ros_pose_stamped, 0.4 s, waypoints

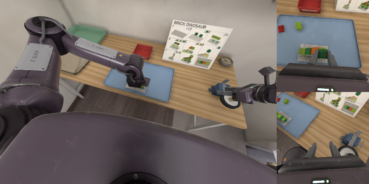R 448 -365 209, 48 33 -82, 56 -83 0, 44. L 473 74 121, 59 -5 -80, -9 -100 0, 30. Camera 117 13 634, 45 11 -88, 24 -97 0
right_pose: {position: {x: 0.4477, y: -0.3648, z: 0.2089}, orientation: {x: -0.911, y: -0.281, z: -0.289, w: 0.091}}
right_gripper: {position: 0.0444}
left_pose: {position: {x: 0.4731, y: 0.0742, z: 0.1212}, orientation: {x: 0.949, y: -0.043, z: 0.313, w: 0.012}}
left_gripper: {position: 0.0304}

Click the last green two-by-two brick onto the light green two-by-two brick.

right_pose: {position: {x: 0.4479, y: -0.3649, z: 0.2088}, orientation: {x: -0.911, y: -0.281, z: -0.289, w: 0.091}}
left_pose: {position: {x: 0.4850, y: 0.0739, z: 0.1115}, orientation: {x: 0.949, y: -0.046, z: 0.313, w: 0.013}}
left_gripper: {position: 0.0001}
